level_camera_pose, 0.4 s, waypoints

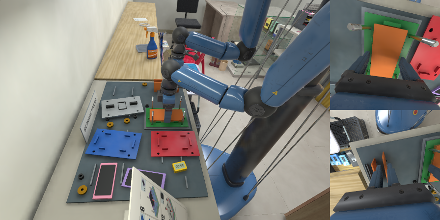R 87 492 790, 0 100 0, 7 0 -100, 18. L 42 544 575, 0 100 0, 6 0 -100, 83. Base. Camera 593, 4 68 74, 100 -6 0
R522623448500600500507500400018 L511636394500600500506500400083 B500500500

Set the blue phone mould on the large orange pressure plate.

L506619389500600499503499400083
